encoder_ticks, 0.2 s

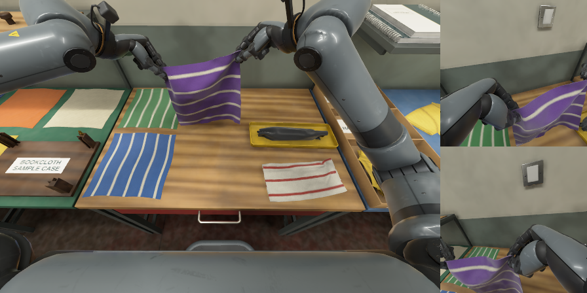R joints 41 45 -19 127 54 -76 83, 572 -52 1080, 7 72 -70, 100 -9 1, 0, tips 17 43 122, 24 54 124, 6 52 123, -14 42 56. L joints 63 94 -52 128 87 -43 70, 566 161 1041, 1 -55 -83, -100 0 -1, 0, tips 16 -39 124, 24 -50 125, 6 -48 124, -14 -43 56. Torso joints 562. Base. Head 0 55. Camera 122 0 1306, 57 0 -82, 0 -100 0
2514,2565,1831,3491,2659,1181,2988,0,17,43,122,24,54,124,6,52,123,-14,42,56,2760,3113,1457,3504,3033,1558,2840,0,16,-39,124,24,-50,125,6,-48,124,-14,-43,56,562,0,0,2048,2047,2673

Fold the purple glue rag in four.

2496,2576,1847,3479,2696,1196,2933,0,19,57,116,23,45,121,6,47,120,-13,42,57,2802,3067,1452,3495,2988,1469,2860,0,19,-59,116,23,-39,120,6,-40,120,-13,-43,56,562,0,0,2048,2048,2673
